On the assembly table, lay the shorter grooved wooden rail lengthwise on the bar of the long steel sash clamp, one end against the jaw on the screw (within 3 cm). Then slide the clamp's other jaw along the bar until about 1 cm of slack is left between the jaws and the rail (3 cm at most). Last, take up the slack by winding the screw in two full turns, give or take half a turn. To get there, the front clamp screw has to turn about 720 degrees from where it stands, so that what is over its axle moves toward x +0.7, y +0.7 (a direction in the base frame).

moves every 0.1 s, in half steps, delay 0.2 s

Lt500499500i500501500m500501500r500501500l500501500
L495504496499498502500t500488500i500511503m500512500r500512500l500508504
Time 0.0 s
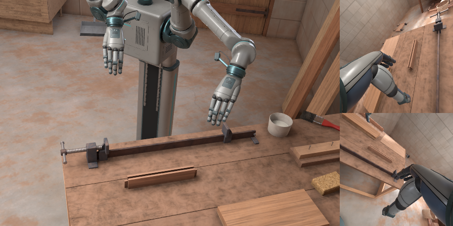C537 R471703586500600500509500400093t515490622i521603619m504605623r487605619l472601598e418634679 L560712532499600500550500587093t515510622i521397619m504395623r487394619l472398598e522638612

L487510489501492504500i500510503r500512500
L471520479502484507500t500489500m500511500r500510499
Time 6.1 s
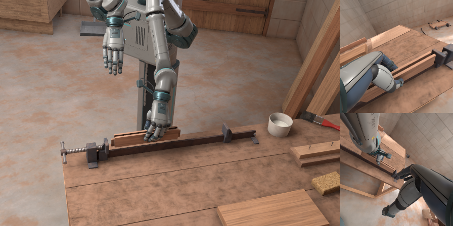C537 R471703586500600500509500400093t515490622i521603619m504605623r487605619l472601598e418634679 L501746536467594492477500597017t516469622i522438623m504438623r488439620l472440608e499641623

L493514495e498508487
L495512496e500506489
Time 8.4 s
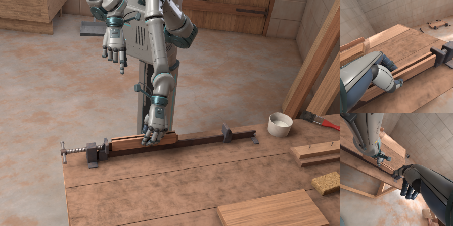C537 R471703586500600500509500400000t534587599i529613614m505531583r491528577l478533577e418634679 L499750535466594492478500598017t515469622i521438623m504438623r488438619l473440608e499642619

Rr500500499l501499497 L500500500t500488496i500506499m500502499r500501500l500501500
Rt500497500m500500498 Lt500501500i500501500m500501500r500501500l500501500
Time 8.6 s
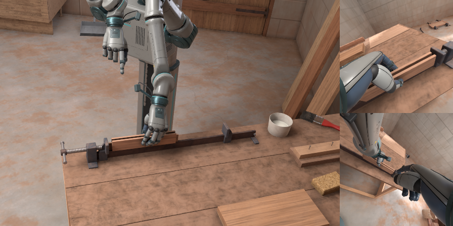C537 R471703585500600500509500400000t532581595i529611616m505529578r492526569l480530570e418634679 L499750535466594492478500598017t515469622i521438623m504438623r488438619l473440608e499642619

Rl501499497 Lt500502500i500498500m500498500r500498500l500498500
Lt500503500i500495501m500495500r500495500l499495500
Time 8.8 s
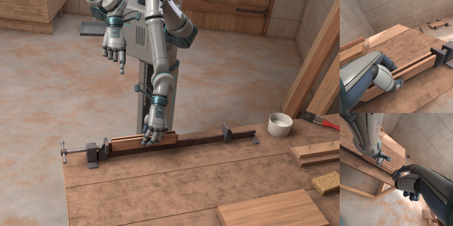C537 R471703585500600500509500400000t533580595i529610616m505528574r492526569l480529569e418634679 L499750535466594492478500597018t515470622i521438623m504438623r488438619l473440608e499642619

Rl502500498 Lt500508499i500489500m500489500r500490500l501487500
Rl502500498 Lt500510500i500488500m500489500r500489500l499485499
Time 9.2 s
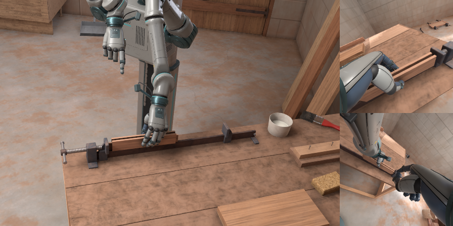C537 R471703586500600500509500400000t532578595i529610616m505529574r492526568l481528567e418634679 L499750535466594492478500598028t515475622i521432623m504432623r488433620l472434608e499642619

Lt500499500i500500499r500498500
Rl501500499
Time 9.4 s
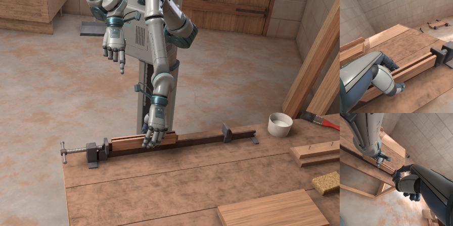C537 R471703586500600500509500400000t532578595i529610616m505529574r492526568l481528566e418634679 L499750535466594492478500598041t515481622i521425624m504425623r488426620l472423607e499642619

hold
hold
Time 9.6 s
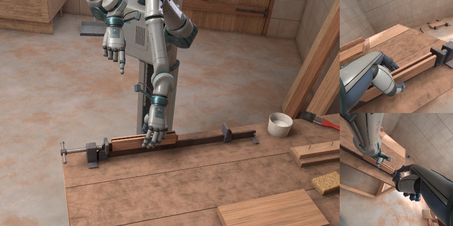C537 R471703586500600500509500400000t532578595i529610616m505529574r492526568l481528566e418634679 L499750535466594492478500598041t515480622i521425623m504425623r488425620l472423607e499642619

hold
Rl501501499
L500492500
L500476500
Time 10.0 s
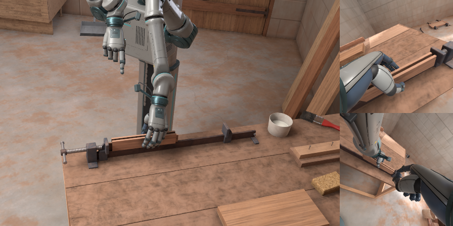C537 R471703586500600500509500400000t532578595i529610616m505529574r492526568l481528565e418634679 L499750535466594492478500597040t515480622i521425623m504425623r488424620l472423607e499642619

Rl501500500 L511456504
L531440509501500498500
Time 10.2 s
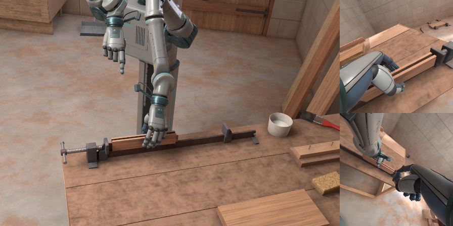C537 R471703586500600500509500400000t532578595i529610616m505529574r492526568l481528565e418634679 L499750535466594492478500598040t515480622i521425623m504425623r488424620l472423607e500642619

R497504497499500502500 L555444517501498496500
R491512488498500506500e494508487 L580468526503496492500
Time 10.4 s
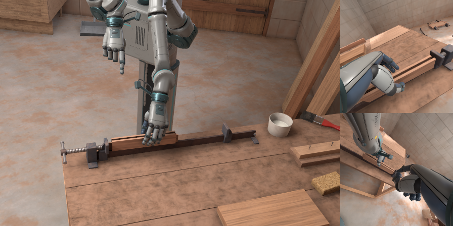C537 R471703585500600500509500400000t532578595i529610616m505529574r492526569l481529564e418634679 L500745535467594492478500597040t515480622i521425623m504425623r488424620l472423607e505638621

R479528476496502511500e498510476 L596488529503496492500t500487500i500511500m500513500r500512500l500510501
R463544460493502519500e519506471 L600498529502498494500
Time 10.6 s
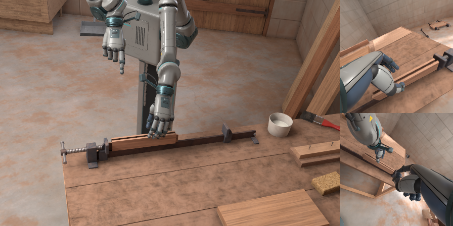C537 R471703585499600500509500400000t532578595i529610616m505529574r492526569l481529564e418634679 L506738537468594492477500597040t515480622i521425623m504425623r488424620l472423607e516633625

R456556451493502525500 L599502531502498494500t500489500i500511500m500509500r500511500l500507500e539492516
R455560448493502527500 L603504532t500494498i500504499m500502499l500506500e511496512
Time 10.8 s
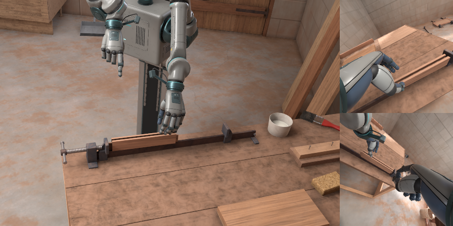C537 R469706583496600499509499400000t532578595i529610616m505529574r492526569l481529564e418636676 L516737540471595492475500597035t515477622i521428623m504428623r487427620l472425608e524630628

R451562445490502528500 L603502532501498496500t500498500i500503500m500502500l500499500e489500502
R450562444490502528500 L599502531501498496500t501494498i500503499m500504499l500503500e478504490
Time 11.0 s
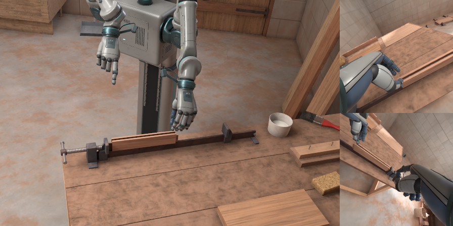C537 R464712577487599497509498400000t532578595i529610616m505529574r492526569l481528564e421636672 L527737543473596493475500597017t515468622i521436623m504436623r488436620l472432608e529629630

R448562444490502528500 L602500529502498494500t500500501i500501500m500502500e472508477
R448564444490502528500 L604502530t500495498i500504499m500502499e476514466
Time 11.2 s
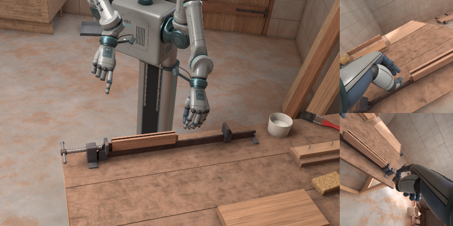C537 R460717573479598495508496400000t532578595i529610616m505529574r492526569l481528564e426637668 L536737546473596493474500597014t515466621i521437623m504437623r488438620l472434608e528629631

R451562445490502528500e536534445 L599502531501498496500t499503501i500499500m500499500e484518456
R451562445490502528500e509548438 L601502531502496494500e491520448
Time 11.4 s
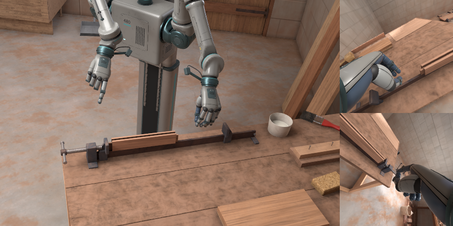C537 R452725565466594491508493401000t532578595i529610616m505529574r492526569l481528564e432638663 L550737550475597493474500596009t516463621i521440622m504439623r488438620l472435608e526630628

R450564444488502528500e491560435 L602502529e500526441
R447568445488502528500e482570436 L599504531501498496500e515530439
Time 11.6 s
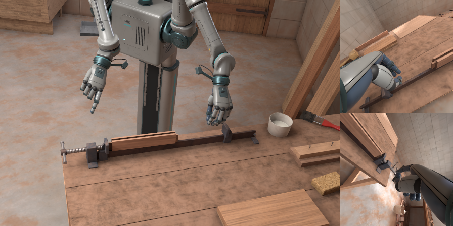C537 R446732559457590488508491401000t532578595i529610616m505529574r492526569l481528564e436642656 L561737554476597493473500596007t515463621i521441622m504440622r488438620l472436608e524632624

R450566449491502526500e478576441 L583518525501498496500e535522453
R450566455491502526500e476580447 L554544517
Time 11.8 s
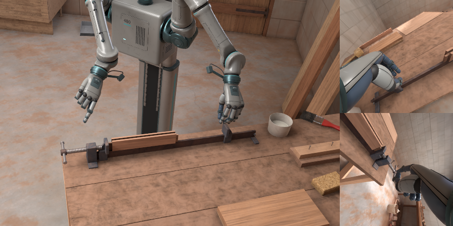C537 R441739553448584486508488401000t532578595i529610616m505529574r492526569l481528564e435649649 L573737557478597493472500596012t515466622i521439622m504439623r488438620l472436608e524635617

R458558464492500523500e477574458 L521556507501498498500
R470540477494500517500e480556474 L489550496
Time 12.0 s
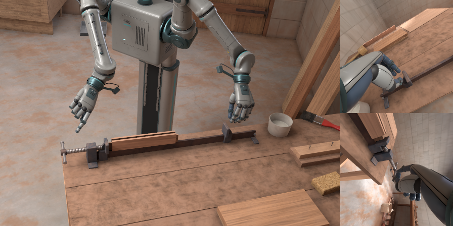C537 R436744549442580484509487401000t532578595i529610616m505529574r492526569l481528564e433657643 L580738559479598493471500596012t515466622i521439622m504439623r488438620l472436608e528637612

R481524487e486534487 L471534492
R493510495499500504500e496514494 L465514490
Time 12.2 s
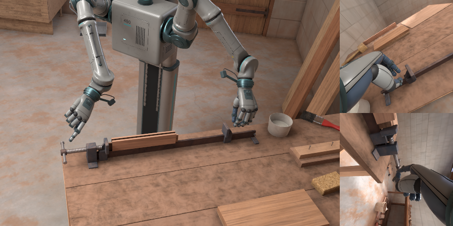C537 R430752543434572482510484402000t532578595i529610616m505529574r492526569l481528564e430665638 L585745561480598493471500596012t515466622i521439622m504439623r488438620l472436608e534639609

L475502493
L486500497i500501500
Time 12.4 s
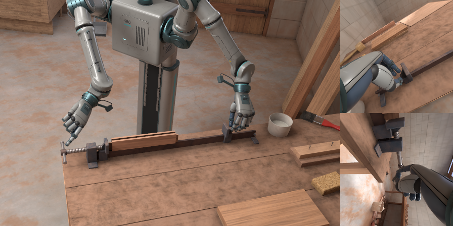C537 R428754542431570481510484402000t532578595i529610616m505529574r492526569l481528564e429669636 L583748560480598494471500596012t515466622i521439622m504439623r488438620l472436608e533640607

hold
Li500502500
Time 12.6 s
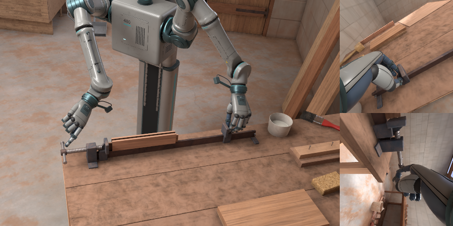C537 R428755541430569481511483402000t532578595i529610616m505529574r492526569l481528564e429670636 L579749559480598494470500596013t515466622i521438622m504439623r488438620l472436608e531640607

hold
L491500497
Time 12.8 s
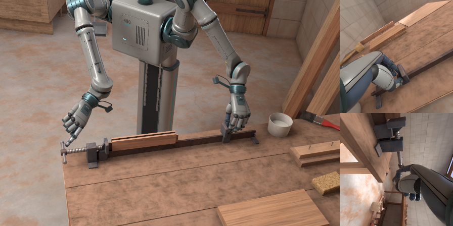C537 R428755541430569481511483402000t532578595i529610616m505529574r492526569l481528564e429670636 L579749559480598493470500595013t515466622i521438622m504439623r488438620l472436608e531640607

L479500495
L460500488
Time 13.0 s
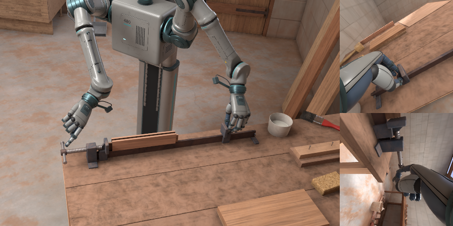C537 R428755541430569481511483402000t532578595i529610616m505529574r492526569l481528564e429670636 L579749559480598493470500595013t515466622i521439623m504439623r488438620l472436608e531640607

L436500482
L419498476
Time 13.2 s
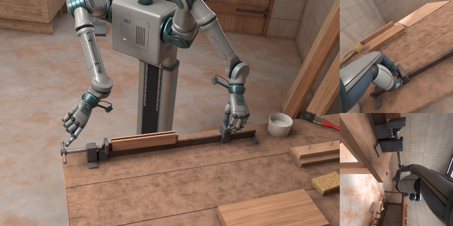C537 R428755541430569481511483402000t532578595i529610616m505529574r492526569l481528564e429669636 L577749559480598493470500595012t515466622i521439622m504439623r488438620l472436608e529640607

L416498475
L416500475
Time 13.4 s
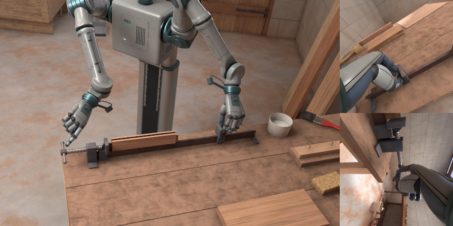C537 R428755541430569481511483402000t532578595i529610616m505529574r492526569l481528564e429669636 L571749557480598493470500595012t515466622i520439622m504439623r488438620l472436608e524640608

L416500475i501500500
L417498475
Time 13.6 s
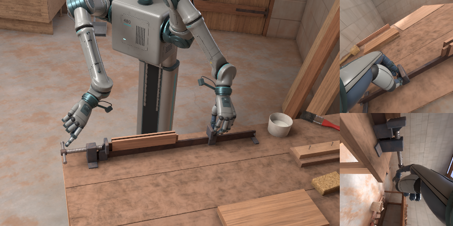C537 R428755541430569481511483402000t532578595i529610616m505529574r492526569l481528564e429670636 L563749554480598494470500595012t515466622i521439622m504439623r488438620l472436608e517640610

L423498477
L437498480
